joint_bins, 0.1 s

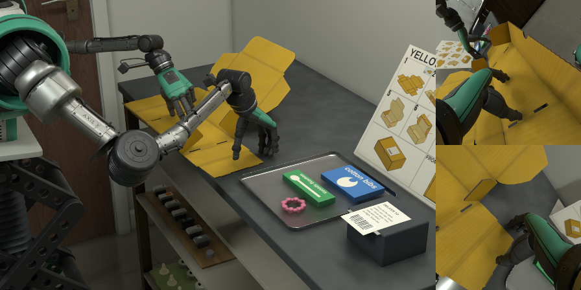R joints 43 40 -32 93 47 -80 10, 553 -240 847, -20 -6 -98, 94 28 -21, 80, tips 15 0 124, 21 94 126, 4 94 125, -12 95 122, -28 94 107. L joints 49 38 -53 101 72 -63 -47, 490 54 838, 22 0 -98, -4 100 -1, 88, tips 17 3 125, 24 -98 126, 6 -101 126, -10 -40 66, -22 -39 60. Torso joints 250. Base. Camera -191 -1657 1679, 37 81 -45, 90 -44 -3

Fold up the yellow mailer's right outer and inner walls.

127 129 128 129 128 128 128 212 128 128 128 128 128 128 128 128 128 128 128 128 128 128 128 128 128 128 128 128 128 128 232 127 129 129 128 127 129 128 128 128 128 128 128 128 128 128 128 128 128 128
